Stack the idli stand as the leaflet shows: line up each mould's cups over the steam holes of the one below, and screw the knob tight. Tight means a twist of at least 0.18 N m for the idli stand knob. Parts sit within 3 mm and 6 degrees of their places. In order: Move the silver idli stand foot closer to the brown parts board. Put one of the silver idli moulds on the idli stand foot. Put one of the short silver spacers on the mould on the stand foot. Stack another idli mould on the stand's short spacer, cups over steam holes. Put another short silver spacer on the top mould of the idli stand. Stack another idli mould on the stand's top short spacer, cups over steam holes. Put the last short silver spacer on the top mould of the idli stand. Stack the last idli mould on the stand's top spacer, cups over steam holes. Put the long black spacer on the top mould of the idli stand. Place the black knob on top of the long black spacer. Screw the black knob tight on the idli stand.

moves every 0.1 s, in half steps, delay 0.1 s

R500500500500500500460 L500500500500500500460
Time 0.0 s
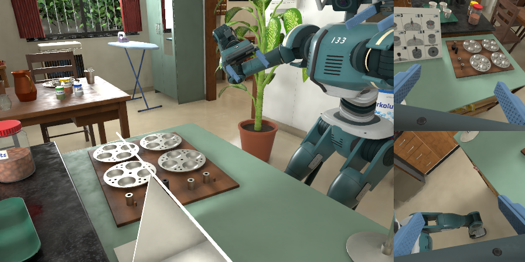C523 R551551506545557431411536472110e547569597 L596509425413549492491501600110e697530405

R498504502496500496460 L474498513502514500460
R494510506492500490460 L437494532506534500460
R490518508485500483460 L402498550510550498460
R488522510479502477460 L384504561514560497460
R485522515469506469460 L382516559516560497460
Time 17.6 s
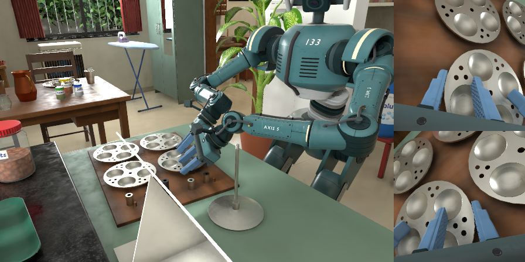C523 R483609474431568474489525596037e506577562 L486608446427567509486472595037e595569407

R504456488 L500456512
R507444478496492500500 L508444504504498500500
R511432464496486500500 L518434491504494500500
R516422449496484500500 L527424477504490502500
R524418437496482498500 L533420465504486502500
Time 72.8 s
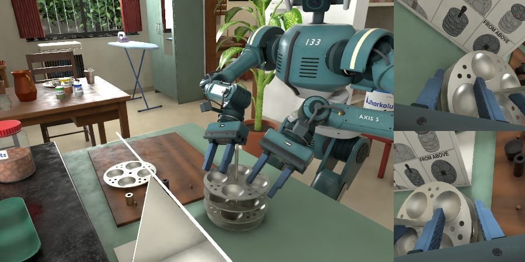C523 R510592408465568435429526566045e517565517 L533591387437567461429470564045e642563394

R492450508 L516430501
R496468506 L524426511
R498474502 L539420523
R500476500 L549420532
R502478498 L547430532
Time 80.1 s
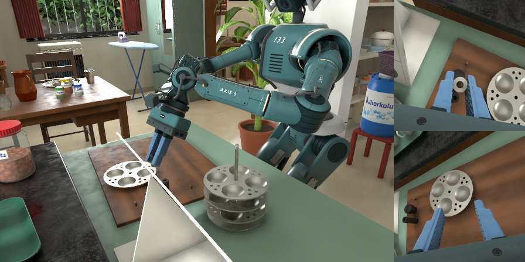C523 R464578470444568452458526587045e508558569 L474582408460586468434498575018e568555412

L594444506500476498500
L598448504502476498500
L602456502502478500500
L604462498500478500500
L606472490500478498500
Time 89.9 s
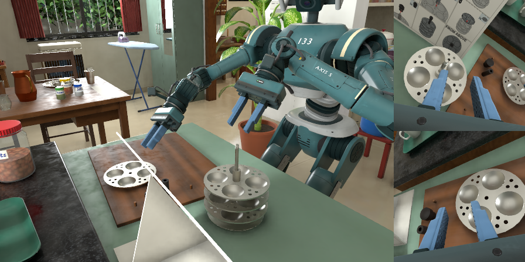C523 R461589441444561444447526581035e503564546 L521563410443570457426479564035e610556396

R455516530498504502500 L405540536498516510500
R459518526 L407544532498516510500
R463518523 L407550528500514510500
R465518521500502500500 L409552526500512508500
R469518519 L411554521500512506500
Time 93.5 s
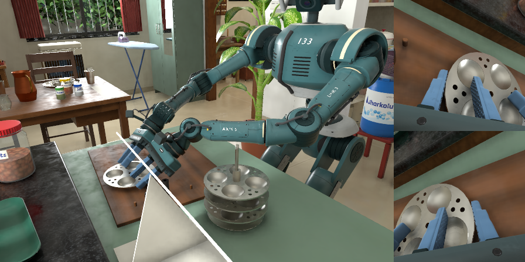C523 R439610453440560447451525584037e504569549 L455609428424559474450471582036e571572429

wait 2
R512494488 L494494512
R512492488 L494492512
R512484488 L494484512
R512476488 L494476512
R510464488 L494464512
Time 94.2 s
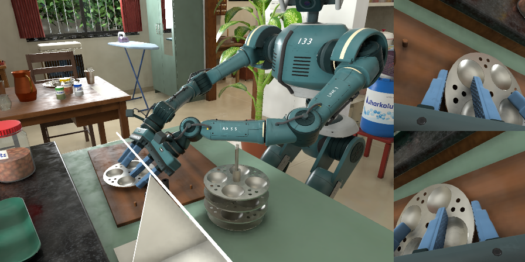C523 R439609453439560447451525584037e504569550 L455608428424559474450471581036e571572429

R511456486496496498500 L496454512502502502500
R525446479496494498500 L512444506502498502500
R539436468496490498500 L528436497502496502500
R552426460498486498500 L544426488502494502500
R560422454498484498500 L553422484502492502500
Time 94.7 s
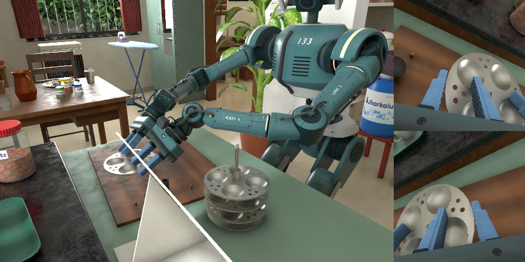C523 R442597451441559446450525583037e502565551 L458596426424559471447471580036e573569424

R568422449496484498500 L561424480502490502500
R572428447496482498500 L563428478504490502500
R576432445498482498500 L567432473504490502500
R580436443498482498500 L571436471502490502500
R584440441498482498500 L575442471502488502500
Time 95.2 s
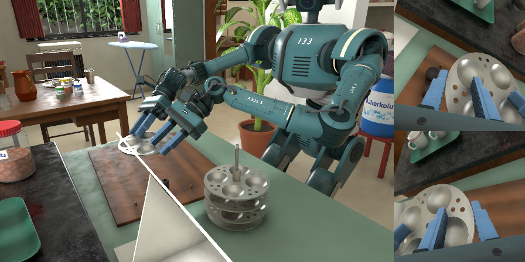C523 R457578440447560440441525577037e500557546 L476578418428559464439471574036e584564411

R586444441498482498500 L577446471502488502500
R590450440498480498500 L579450467502488502500
R594454438496480498500 L581454465502488502500
R596460438498480498500 L583462465502488502500
R596464436498480498500 L585466465502488502500
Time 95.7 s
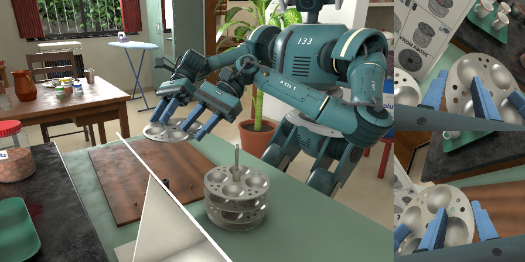C523 R476565427455559433432525568037e503551536 L498564407433559455430471565036e598560401

R598472434498480498500 L587472465502486502500
R600478434498478498500 L587480463500486502500
R602490434498478498500 L589490461500486502500
R600500436498478498500 L587502463502486502500
R586512449498480498500 L569514471502486500500
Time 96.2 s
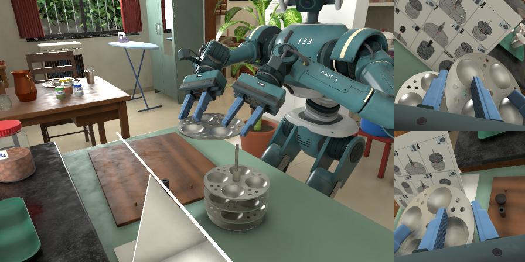C523 R498559411466560427422525558037e510546523 L522558395440558445421470554036e618556395

R565522461498484498500 L545522482502490500500
R541524476498488496500 L520524495
R526518487 L504520502
R518510493 L494512506
L492504506
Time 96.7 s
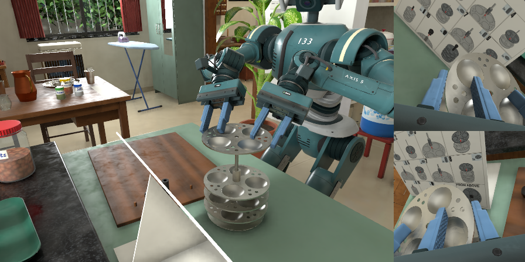C523 R509564404473560425417525550037e515548518 L534563389445559441417471547036e631554394

hold
hold
R520504499498498498500 L494506508
R520510501 L494512510
R520512499 L494512508
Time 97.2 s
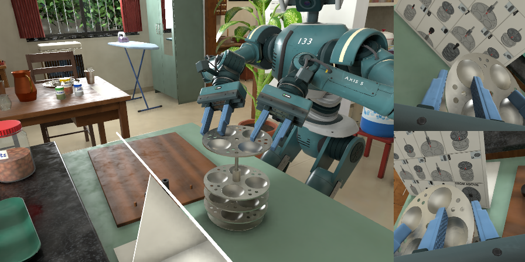C523 R509565404472560425418525551037e515549518 L535565389446559441417471547037e631554394

R518508495 L494510506
R518508493 L492510506
R516510493 L492510506
R518512495 L492512506
R518514495 L492514506500504504500
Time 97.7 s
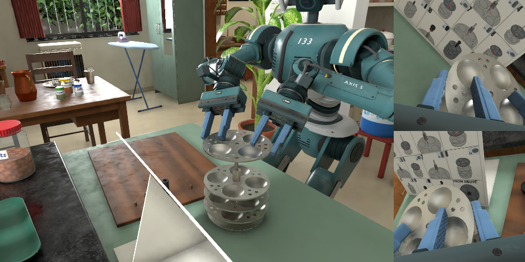C523 R509568404472560425418525551037e515551518 L535568390446559441417471547036e632555394

R518514493 L492516506
R516512493 L492514508
hold
R518500495
hold
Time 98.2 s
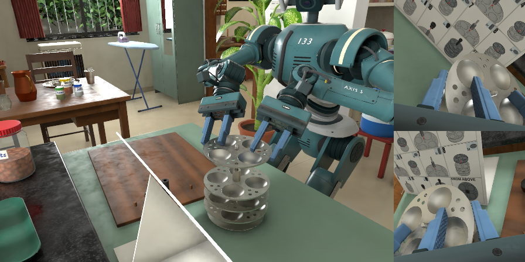C523 R509571404472560425418525551037e515553519 L535571390445559440417471547036e633556395

L492500506
R518500493 L492502506
R518514493 L492514506
R518528495 L492530506
R518536495 L492538506
R518536493 L492536506
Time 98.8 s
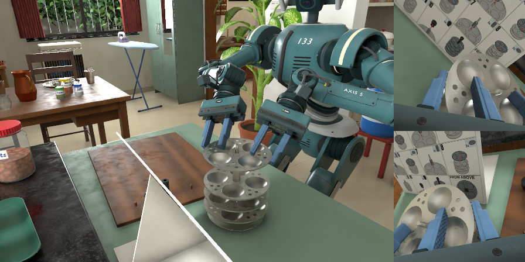C523 R509575404472560425418525551037e515554519 L535574390445559440417471547036e634557395

R518534493 L492534508
R516530493 L492530508
R516522495 L492522508
R518512495498496498508 L492514506502502502509
R514504497 L496506502
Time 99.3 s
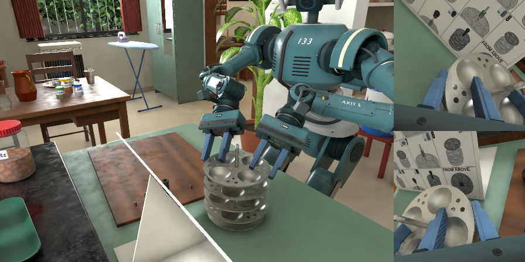C523 R509583404472560425418525551037e516559520 L535583390445559440417471547036e635559396

R502502502 L504502498
R492500504 L510500494
R488500506 L512500494
L508500496
hold
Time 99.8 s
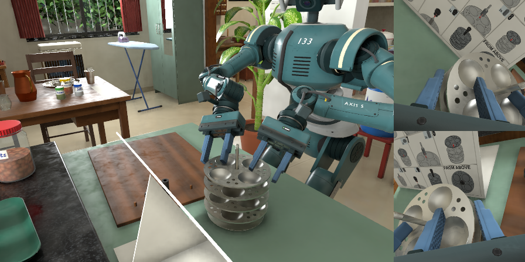C523 R509584405473559424417526549045e515559521 L536584389444559441418470548045e637558396

hold
R494476502 L504474496
R492448506 L508450496500502500488
R498428510 L508444502500504498500
R507422514 L504450508498506496500
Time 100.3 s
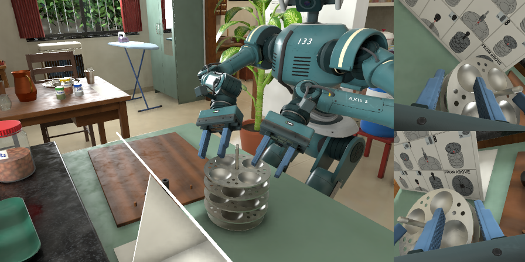C523 R508579406473559424417526549045e514557521 L537578389444559442418470548040e638556395

R507410518 L498448512498508494500
R505396520 L493442518500510494500
R503392520 L487442523500510494500
R501392520 L481448527498510494500
R495394520 L471454531498512494500
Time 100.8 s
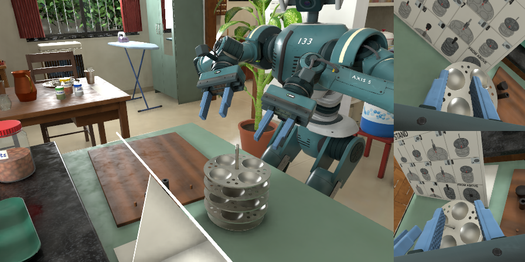C523 R509553410473559424417527550045e510544522 L536563393442561445421474555033e634552394

R487394523 L463458537498512494500
R477396523 L448468546498512494500
R471400521 L432482553498514492500
R463416515 L418502553498514492500
R458434512 L410518552496516492500
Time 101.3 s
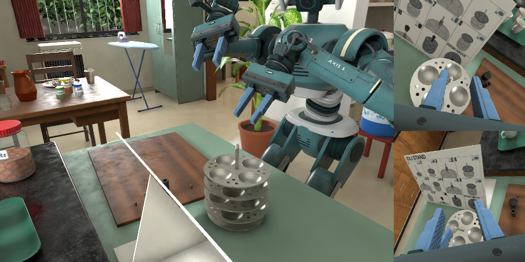C523 R505525416473559424417527550045e509529523 L524554404440563451426480565033e614553395

R456460506 L408536546496516492500
R458482500 L409550538496516492500
R460502494 L413562527496516492500
R464516489 L417570519496516492500
R467530485 L422578509496516494500
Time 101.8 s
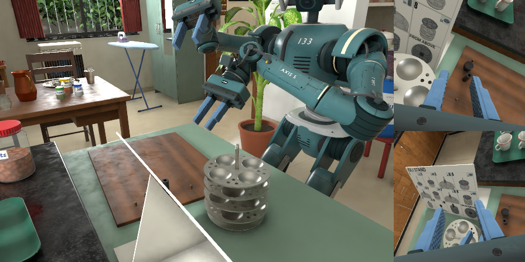C523 R494516417474559424417527550045e510522523 L500564415439567457435489575033e593556402

R471542483 L428584501496516494500
R475552479 L432588493496514494500
R477554477 L437586486496514494500
R483548481 L451576484496512496500
R489538484 L467558483496508498500
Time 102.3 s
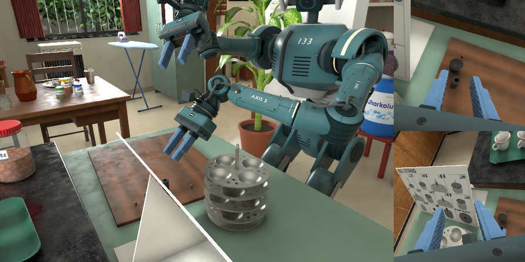C523 R487527412474560424417527550045e511528521 L480586416438569463445496584033e584562410

R496522492 L484530489
hold
hold
R500500500 L502502500
hold
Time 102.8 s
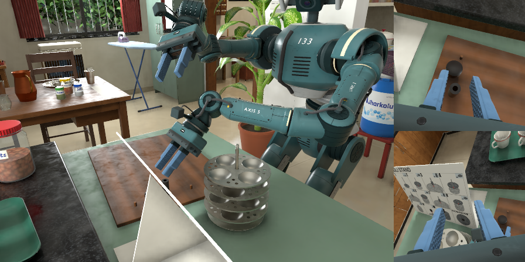C523 R485532410473559424417526550045e512530520 L476593414437569464448498586033e582564412

hold
L500522498
L498542498
L498548498
L500538500
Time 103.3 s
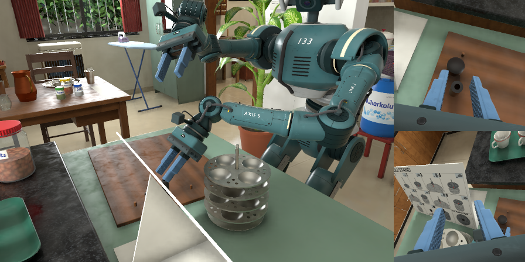C523 R485532410473559424417526550045e512530520 L476598413438569464448498585033e583566413

L502530500
L500518500
L500510500
hold
hold
